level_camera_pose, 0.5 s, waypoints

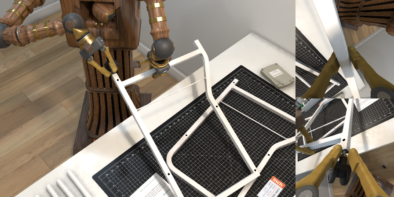R -124 859 863, 60 68 -41, -79 59 -18, 14. L 38 902 903, -10 91 40, -50 -39 78, 12. Camera 1878, 1 76 65, 100 -1 0
R469715466560568459421559482014 L510725476490591540450461578012

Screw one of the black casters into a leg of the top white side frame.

R468717466582534454482592536008 L510725476490591540450461578000
